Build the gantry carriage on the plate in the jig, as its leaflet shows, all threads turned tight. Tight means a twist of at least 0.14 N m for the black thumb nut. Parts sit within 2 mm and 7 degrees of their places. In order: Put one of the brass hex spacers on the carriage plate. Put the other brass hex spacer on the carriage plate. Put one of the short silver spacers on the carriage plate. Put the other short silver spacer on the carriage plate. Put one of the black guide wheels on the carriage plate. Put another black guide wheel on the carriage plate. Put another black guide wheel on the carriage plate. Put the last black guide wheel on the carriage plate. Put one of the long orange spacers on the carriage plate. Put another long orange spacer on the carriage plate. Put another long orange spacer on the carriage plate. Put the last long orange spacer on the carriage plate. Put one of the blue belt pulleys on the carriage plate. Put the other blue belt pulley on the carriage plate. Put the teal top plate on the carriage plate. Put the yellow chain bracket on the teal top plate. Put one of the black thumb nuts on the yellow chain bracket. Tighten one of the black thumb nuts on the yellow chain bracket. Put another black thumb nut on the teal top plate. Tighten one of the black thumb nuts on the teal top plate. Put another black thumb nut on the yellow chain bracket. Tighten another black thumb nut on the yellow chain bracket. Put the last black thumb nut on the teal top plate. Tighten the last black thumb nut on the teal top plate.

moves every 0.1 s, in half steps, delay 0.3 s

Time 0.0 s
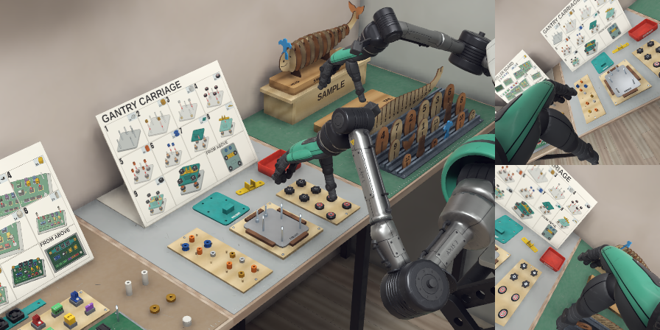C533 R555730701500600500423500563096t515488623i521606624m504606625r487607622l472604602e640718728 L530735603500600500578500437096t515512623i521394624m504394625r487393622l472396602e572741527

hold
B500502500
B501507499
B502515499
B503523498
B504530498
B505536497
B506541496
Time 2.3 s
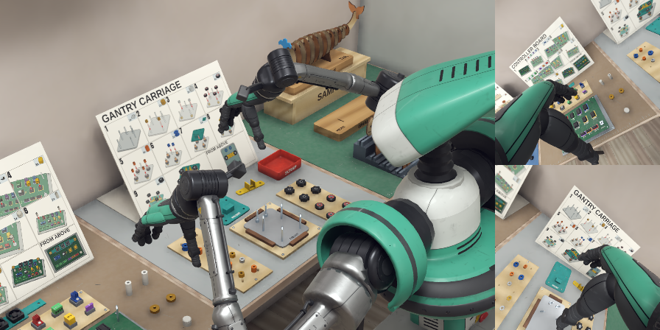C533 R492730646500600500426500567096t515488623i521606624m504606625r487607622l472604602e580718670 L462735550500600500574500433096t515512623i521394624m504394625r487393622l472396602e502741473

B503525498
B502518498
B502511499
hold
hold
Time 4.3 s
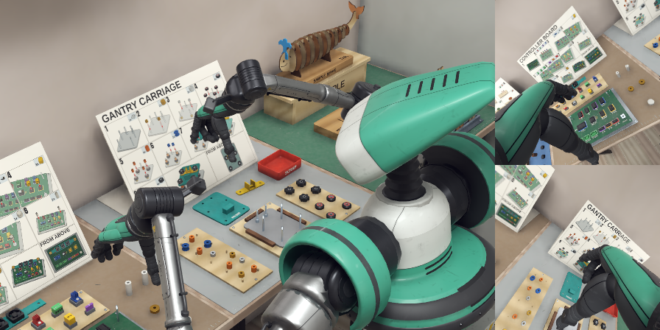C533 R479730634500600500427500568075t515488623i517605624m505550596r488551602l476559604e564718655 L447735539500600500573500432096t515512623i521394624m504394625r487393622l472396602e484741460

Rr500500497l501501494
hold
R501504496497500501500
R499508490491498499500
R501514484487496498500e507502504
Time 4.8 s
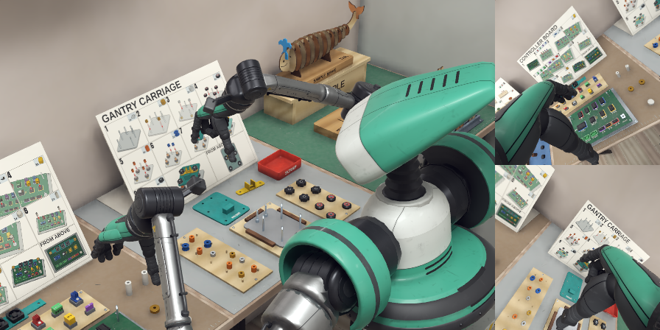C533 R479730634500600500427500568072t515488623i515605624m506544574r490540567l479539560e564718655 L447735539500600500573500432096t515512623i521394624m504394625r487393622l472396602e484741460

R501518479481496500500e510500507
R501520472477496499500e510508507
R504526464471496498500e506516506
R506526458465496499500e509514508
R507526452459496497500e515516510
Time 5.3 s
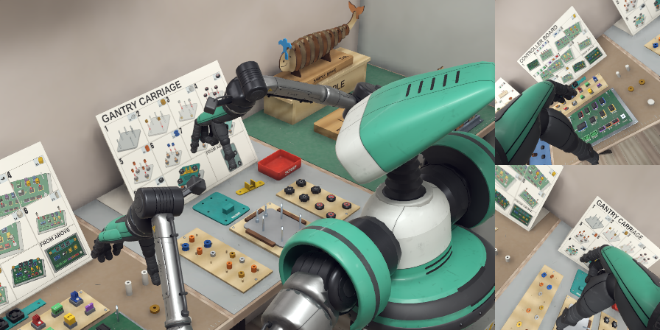C533 R479734630501599488425508566072t515488623i515606624m506544574r490540566l479539559e566718656 L447735539500600500573500432096t515512623i521394624m504394625r487393622l472396602e484741460

R510522444454498497500e513514509
R513518439449500493500e515518510
R518514435443502492500e517522511
R519502434437504490500e521520511
R521492435432506487500e521522511
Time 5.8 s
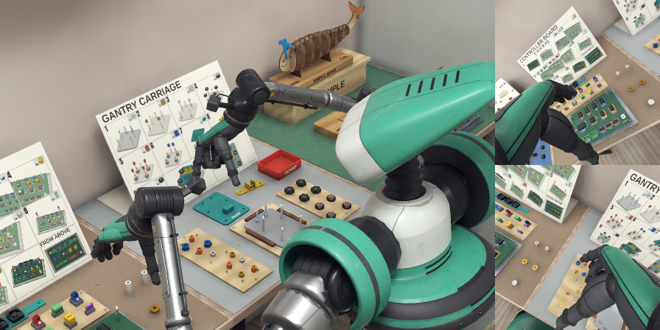C533 R481740615504588454424533556072t515488623i515606624m506544574r490540566l479539559e568722658 L447735539500600500573500432096t515512623i521394624m504394625r487393622l472396602e484741460

R523482436427510484500e524524511
R519470441423514479500e524524511
R517456452419516474500e525524509
R511446464415520469500e527528510
R505436482413524465500e530526510
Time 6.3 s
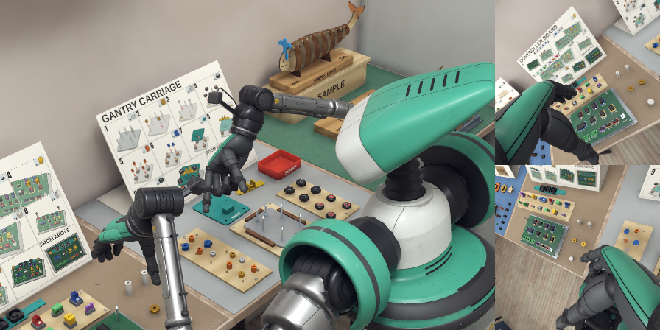C533 R486737596507544411433569528072t515488623i515606624m506544574r490540566l479539559e574728661 L447735539500600500573500432096t515512623i521394624m504394625r487393622l472396602e484741460

R497432498410526458500e531526508
R486426517407526452500e529522507
R478428538406528446500e529522507
R466432559403528439500e529522507
R458438575399526435500e526518505
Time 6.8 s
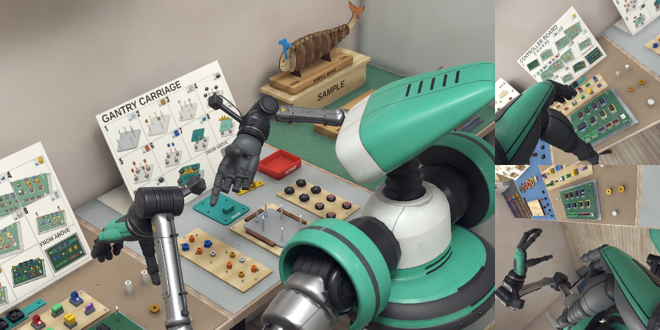C533 R486717590487466407461588473072t515488623i515606624m506544574r490540566l479539559e581734664 L447735539500600500573500432096t515512623i521394624m504394625r487393622l472396602e484741460

R452454588397524428500e524516504
R451470597393520423500e522512503
R455490599389514421500e521510501
R459508595385508420500e518508502
R466526585385506420500e516508501
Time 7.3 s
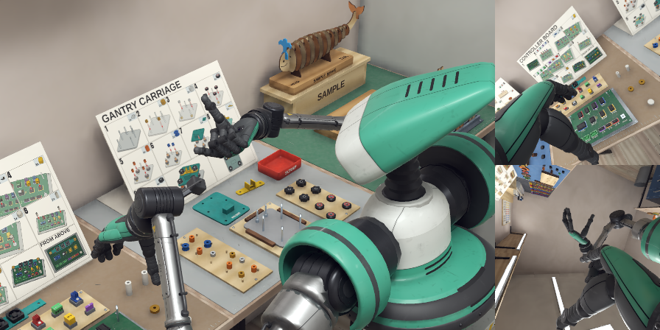C533 R474700611434431471491545411072t515488623i515606624m506544574r490540566l479539559e588739665 L447735539500600500573500432096t515512623i521394624m504394625r487393622l472396602e484741460

R473544571384502422500e515506503
R485556557384502425500
R494570542390502424500
R508576529399504425500e518498502
R522586517410506425500
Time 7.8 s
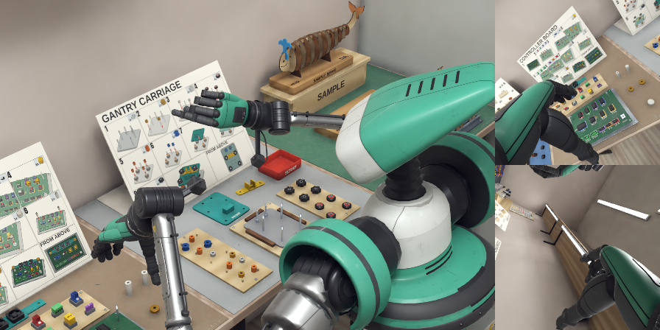C533 R463709635402498520484449416072t515488623i515606624m506544574r490540566l479539559e593739666 L447735539500600500573500432096t515512623i521394624m504394625r487393622l472396602e484741460

R535588508427508429500
R544588505448510433500e519498503
R553582503469508437500e519498503
R561576506485506442500e519492503
R563566510496502447500e519488503
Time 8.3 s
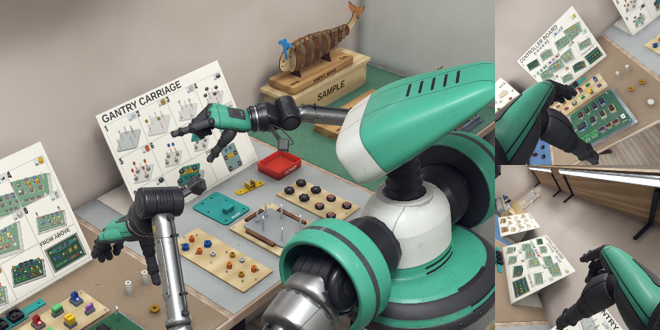C533 R469734640428569495434429476072t515488623i515606624m506544574r490540566l479539559e598739667 L447735539500600500573500432096t515512623i521394624m504394625r487393622l472396602e484741460

R564558511503500454500e518488502
R563550513507498459500e518490502
R561544516510496463500e515490503
R556536513510494466500e511490502
R550530511509496472500e509494501
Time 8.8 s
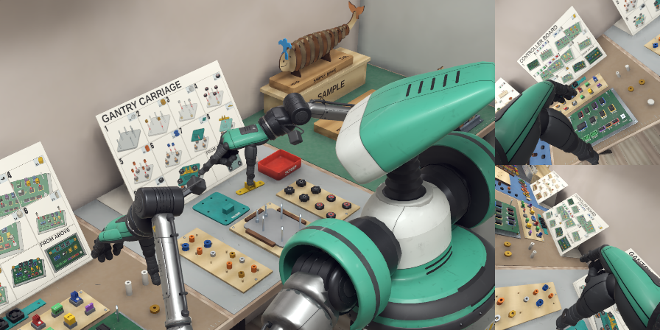C533 R487754642468594491407467484072t515488623i515606624m506544574r490540566l479539559e604737668 L447735539500600500573500432096t515512623i521394624m504394625r487393622l472396602e484741460

R544522509508496477500
R538516508506496480500
R529510507504496486500
R518508505502498489500
R511504502
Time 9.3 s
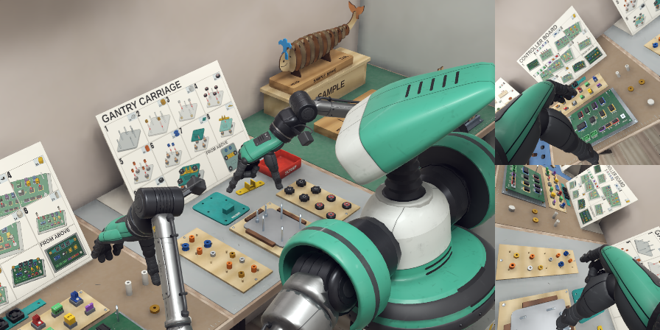C533 R502763646495600498402495479072t515488623i515606624m506544574r490540566l479539559e608736668 L447735539500600500573500432096t515512623i521394624m504394625r487393622l472396602e484741460

hold
R500500500
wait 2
R494500494t500504501i500497501
R489502491t500509502i500491502
R488502490t500511501i500489501
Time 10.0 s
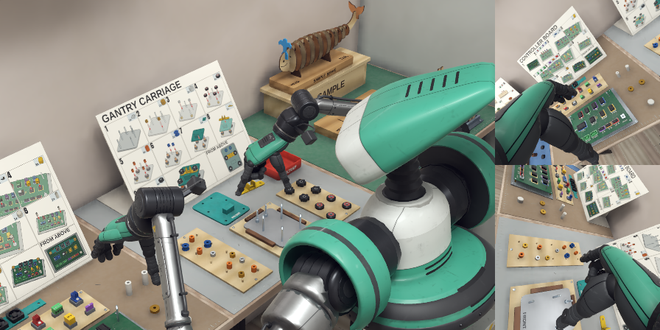C533 R506765647501600499402501478072t515488623i515606624m506544574r490540566l479539559e609735668 L447735539500600500573500432096t515512623i521394624m504394625r487393622l472396602e484741460

R488502490t500512500i500488499
R487504487502498501500t500510496i500489493
R483508482t500510490i500488485
R480510480500498500500t501512483i501489484
R477512480t501509486i501490490
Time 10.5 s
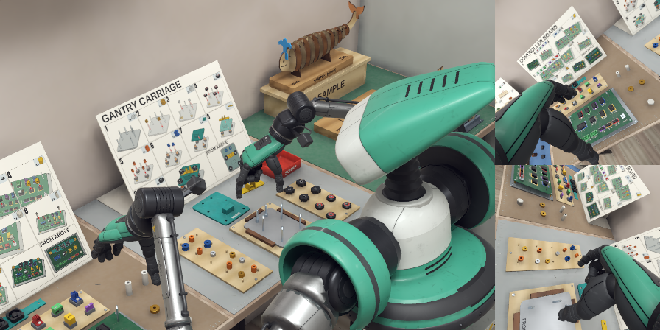C533 R503765645501600499402501478053t515500625i515593625m506544574r490540566l479539559e606735668 L447735539500600500573500432096t515512623i521394624m504394625r487393622l472396602e484741460

R478514479500498500500t500511491i501490496
R478516479t500510497i501490499
R476518478500498500500t501511499i501495500
R475522476499496502500i501495500
R475524476t500499499i501496498m500500499r500501499
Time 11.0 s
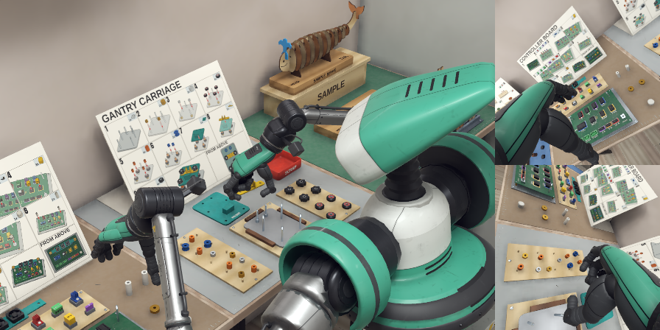C533 R498769639501600499403501476027t516517607i517573608m506544574r490540566l479539559e600737668 L447735539500600500573500432096t515512623i521394624m504394625r487393622l472396602e484741460

R478524479502498501500t499494500i500498500m501500500
R481528481502498501500t500499500
R485534486t500503500
R488536490500498500500t501504500
R489536488499496502500t500502499i500496499
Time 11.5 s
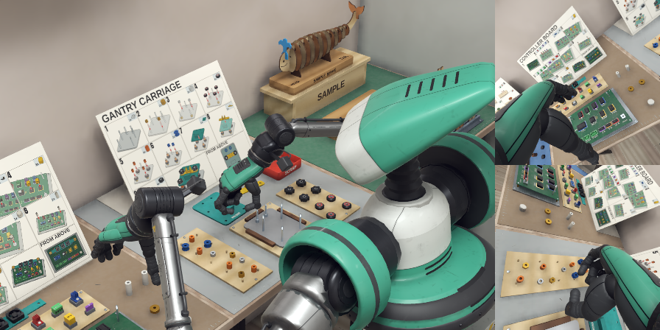C533 R491775633501600499404501474015t517524606i518565607m506544574r490540566l479539559e593740666 L447735539500600500573500432096t515512623i521394624m504394625r487393622l472396602e484741460

R490534489t501507498i502491497m500500497r500500498l500500498
R493532493502498501500t500501500i500499500m499500500r500499500l500500501
R496530495t500500501i499504501l500500501
R498528496500498500500m500500502e499504497
R497526498r500500501
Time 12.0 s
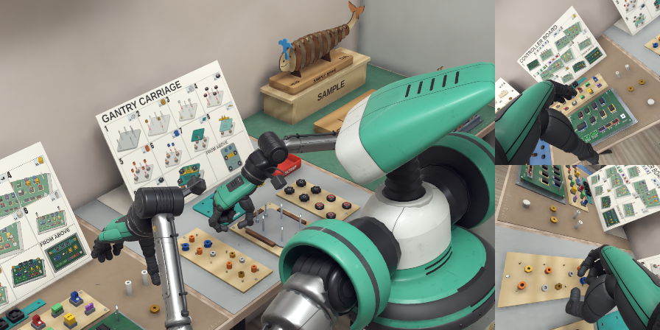C533 R487784630500600499404500472009t517529605i518562607m507544574r490541565l479539559e590745664 L447735539500600500573500432096t515512623i521394624m504394625r487393622l472396602e484741460

R497522498
R499520497
R500514500
R502512501
R500510500
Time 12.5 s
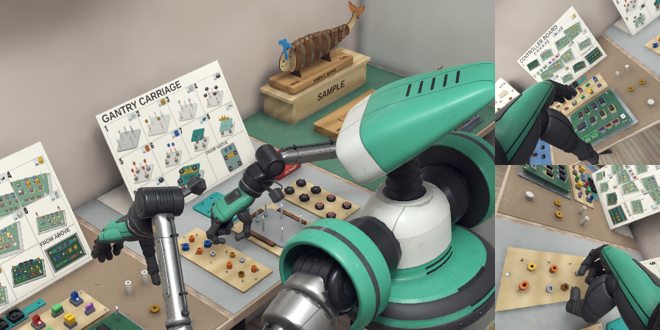C533 R486792629500600499405500470011t517529606i517566608m506544574r490540566l479539560e589747663 L447735539500600500573500432096t515512623i521394624m504394625r487393622l472396602e484741460

R500506500
hold
hold
hold
R502510501500506500500
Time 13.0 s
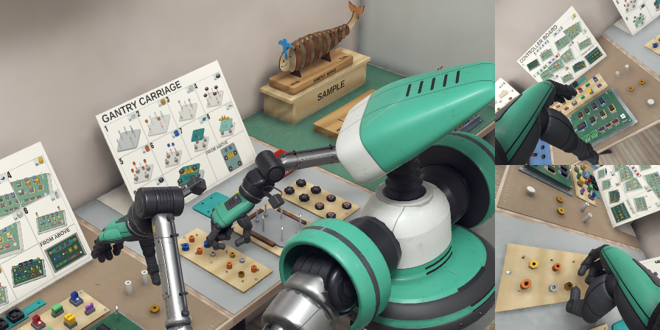C533 R486795629500600499404500470011t517529606i517566608m506544574r490540566l479539560e589748663 L447735539500600500573500432096t515512623i521394624m504394625r487393622l472396602e484741460

R504520501500512500500
R506526499500516500500
R503526499502516501500
R500524500502510501500
R500518500
R500508500
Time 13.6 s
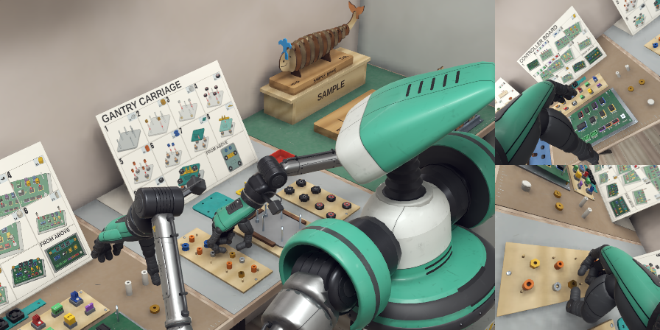C533 R487799629500600499403500478011t517529606i517566608m506544574r490540566l479539560e590750662 L447735539500600500573500432096t515512623i521394624m504394625r487393622l472396602e484741460

Ri500500501
Rt500503500i500498501
Rt500505500i500496501
hold
Ri500496501
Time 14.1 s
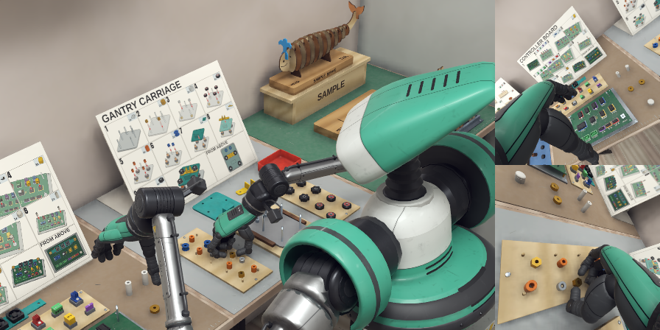C533 R487802629499600500402500482011t517529606i518565607m506544574r490540566l479539560e590752662 L447735538500600500573500432096t515512623i521394624m504394625r487393622l472396602e484741460

Ri500496500
Rt500501500i500496500
Rt500502500i500496500
Rt500499500i500500501
Rt500501499i500498499m500500498r500501498l500500499
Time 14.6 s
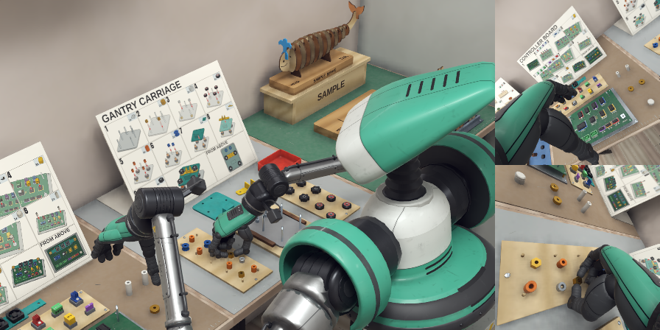C533 R487802629499600500402499482004t517534606i518561607m507544574r490540566l479539560e590752662 L447735538500600500573500432096t515512623i521394624m504394625r487393622l472396602e484741460

Rt501502498m500500497r500500497l500500497
Rt501503499i501497499m500500497l501500497
Rm500500497r500500497
Rm500500497r500500497l501500498
Rm500500497l500500498
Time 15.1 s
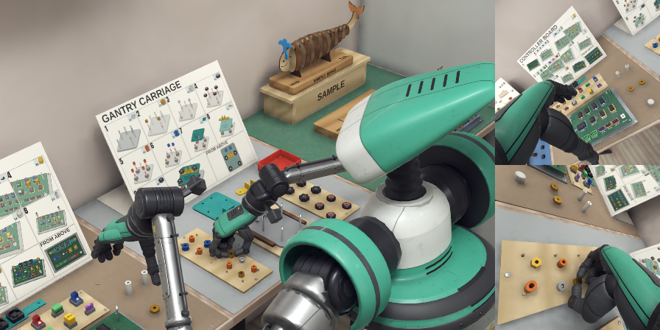C533 R487802629499600500402499482003t517534605i518559607m507544572r491540564l479539558e590752662 L447735538500600500573500432096t515512623i521394624m504394625r487393622l472396602e484741460

Rm500500497r500500497l500500498
R503502499i500497500m500500497l500500498
R503492499m500500497l500501498
R504478501498498499500t500503499r499501499
R515460507500484500500
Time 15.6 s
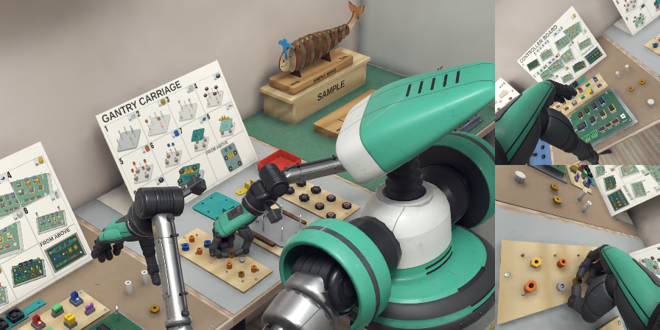C533 R487802629499600500402499482002t518535606i519559607m507544567r491540560l479539555e590752662 L447735538500600500573500432096t515512623i521394624m504394625r487393622l472396602e484741460

R528452511500466500500i500496498m500501499r500501499l500501499
R540458516500450500500
R545468519500440500500
R546478521498434499500r499501499
R548482522498434499500
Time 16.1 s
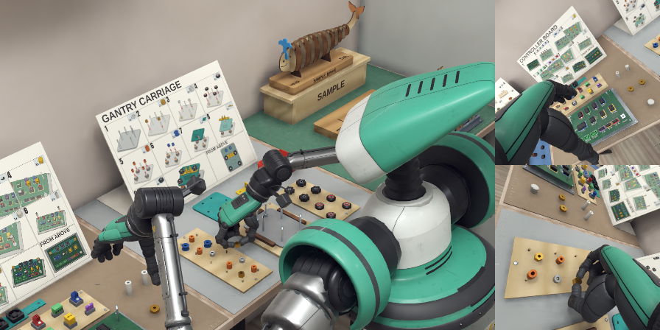C533 R491794630500600500406500466002t518535606i518559608m507544565r490541558l479541553e593748664 L447735538500600500573500432096t515512623i521394624m504394625r487393622l472396602e484741460

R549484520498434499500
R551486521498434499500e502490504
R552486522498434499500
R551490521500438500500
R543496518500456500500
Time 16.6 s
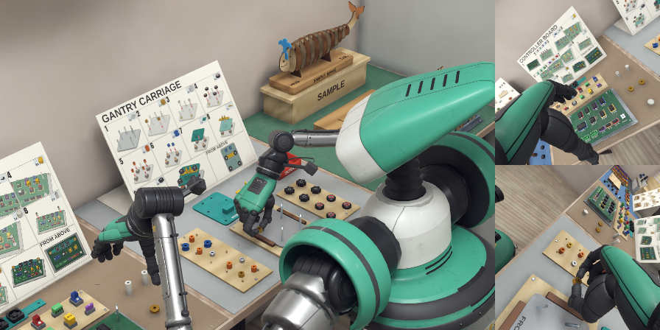C533 R504788636499600500442500419002t518535606i518559608m507545564r490542557l478541552e598746665 L447735539500600500573500432096t515512623i521394624m504394625r487393622l472396602e484741460

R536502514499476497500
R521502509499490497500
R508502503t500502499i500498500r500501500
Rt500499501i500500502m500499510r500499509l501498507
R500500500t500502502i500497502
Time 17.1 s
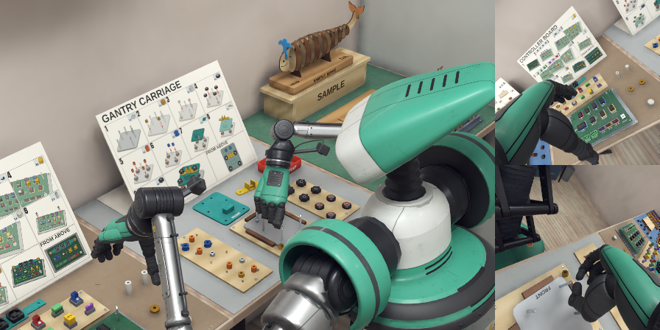C533 R516787641499600500478500402000t518537605i519556606m507545564r490542557l478541552e600744666 L447735539500600500573500432096t515512623i521394624m504394625r487393622l472396602e484741460

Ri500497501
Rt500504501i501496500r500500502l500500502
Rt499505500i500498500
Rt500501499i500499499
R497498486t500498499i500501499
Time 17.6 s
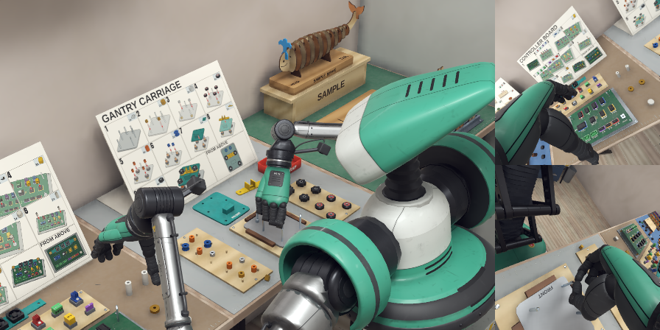C533 R516787641500600500479500402000t518539607i519553608m507544574r490541566l479539559e600744666 L447735539500600500573500432096t515512623i521394624m504394625r487393622l472396602e484741460

R492498468500504500500t500493500i499507499
R486502448500516500500t500489501i499512500
R481508430500528500500t500490500i498511500
R478514416500538500500i499507500e503506499
R476518408500544500500e499506497
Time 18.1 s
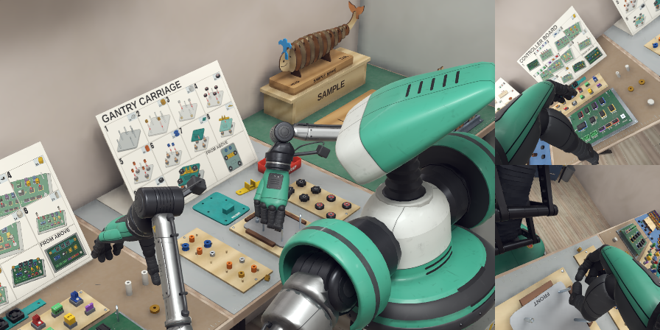C533 R515787637500600500476500403000t517536607i519557608m507544574r490541566l479539560e599745666 L447735539500600500573500432096t515512623i521394624m504394625r487393622l472396602e484741460

R477522414499542502500e493510496
R481524426499536502500
R488528449500524500500
R492526471502512501500
R497518486
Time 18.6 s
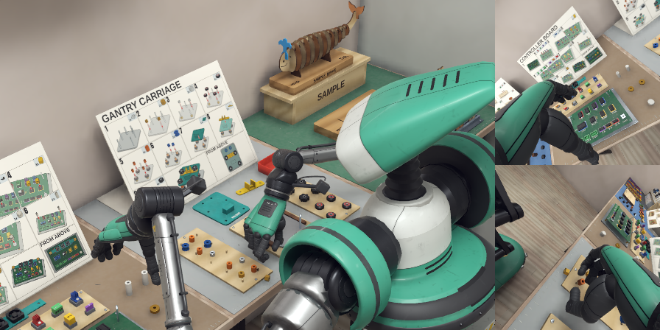C533 R509792614500600500444500417012t517528606i517566608m507544574r490541566l479539560e598747665 L447735538500600500573500432096t515512623i521394624m504394625r487393622l472396602e484741460

R501506496499500502500
hold
hold
R502516501
R502530501
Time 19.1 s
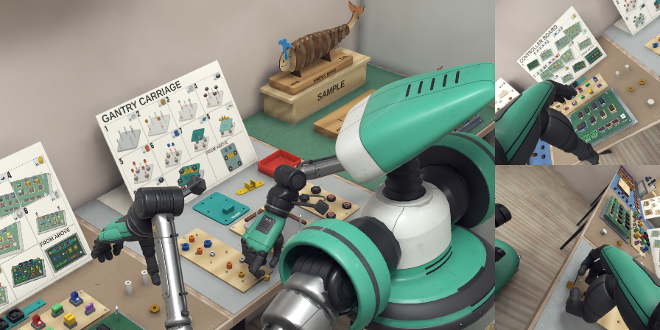C533 R507797608500600500437500422012t518528606i517566608m507544574r490541566l479539560e596750664 L447735539500600500573500432096t515512623i521394624m504394625r487393622l472396602e484741460

R502532501
R500528500
R500516500
hold
hold
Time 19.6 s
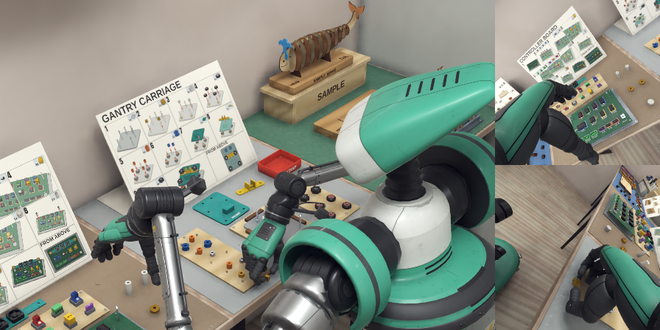C533 R507802609500600500437500422012t518528606i517566608m507544574r490541566l479539560e597752663 L447735539500600500573500432096t515512623i521394624m504394625r487393622l472396602e484741460

Rt499503500i500497500
Rt500505500i501495500
hold
Ri501495500
Ri500495500
Rt500497500i500499500
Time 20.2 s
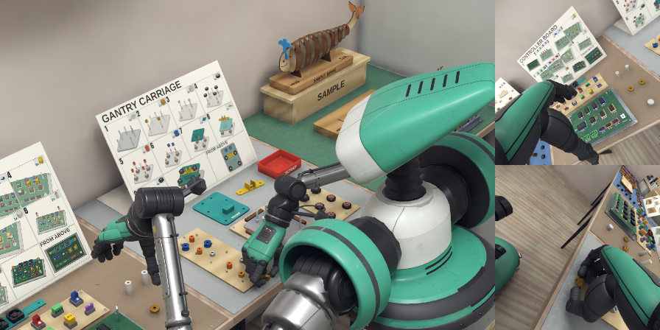C533 R507804609500600500437500422009t518530606i518563608m507544574r490541566l479539560e597752663 L447735539500600500573500432096t515512623i521394624m504394625r487393622l472396602e484741460

R500502500t500500499i500499499m500500499r500500499l500500499
Rt500502498m500500497r500500497l501500497
Rt500504499i500497499
Rm500500497r500500497l501500497
Rt499501500i500498500m500500497r500500497l500500498
